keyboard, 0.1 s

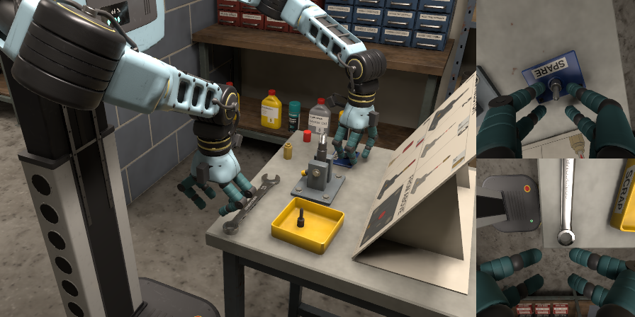R -45 519 690, 0 100 0, 89 0 -46, 29, tips 19 -23 109, 19 23 109, -19 23 109, -19 -23 109. L 275 549 953, 0 100 0, 76 0 65, 27, tips 18 22 131, 19 -21 131, -19 -21 131, -19 22 131. Base. Camera 575, -1 51 86, 100 1 0

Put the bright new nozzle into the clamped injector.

L> x2 thumb 0 -2 0 index 0 4 0 middle 0 3 0 ring 0 -3 0
